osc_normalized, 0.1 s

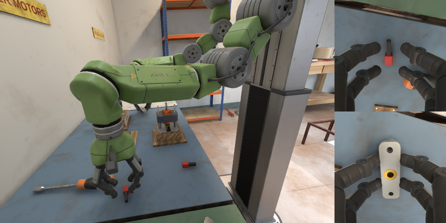R 497 -263 850, 0 0 -100, -96 -28 0, 20, tips 18 -18 146, 18 18 146, -18 18 145, -18 -18 145. L 530 333 869, 0 -1 -100, 99 16 0, 24, tips 18 20 147, 18 -20 146, -18 -20 147, -18 20 146. Base. Camera 433 631 1174, -9 -92 -37, -99 12 -6

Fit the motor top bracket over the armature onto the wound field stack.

[0.000, 0.000, 0.038, 0.000, 0.000, 0.000, 0.91, 0.000, 0.000, 0.000, 0.000, 0.000, 0.000, 0.000, 0.000, 0.000, 0.000, 0.000, 0.000, 0.000, 0.000, 0.000, 0.000, 0.000, 0.000, 0.61, 0.000, 0.000, 0.000, 0.000, 0.000, 0.000, 0.000, 0.000, 0.000, 0.000, 0.000, 0.000, 0.000, 0.000, 0.000]
